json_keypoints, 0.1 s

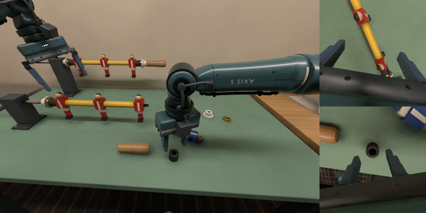R 375 -24 67, 0 0 -100, 41 -91 0, 53. L 500 350 219, 5 -21 -98, -80 58 -17, 110. Base. Head 4 33. Camera 118 6 372, 83 5 -55, 7 -100 0
{"right": {"points": [374.0, -24.6, 187.1, 359.7, 9.3, 67.2, 389.4, -57.6, 67.1]}, "left": {"points": [494.1, 375.9, 336.2, 448.1, 387.7, 208.3, 552.0, 312.6, 230.1]}, "base": [0.0, 0.0, 0.000], "head": [0.065, 0.580]}

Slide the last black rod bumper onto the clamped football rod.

{"right": {"points": [372.9, -24.7, 170.1, 358.7, 9.2, 50.2, 388.4, -57.7, 50.1]}, "base": [0.1, 0.1, 0.000], "head": [0.065, 0.578]}
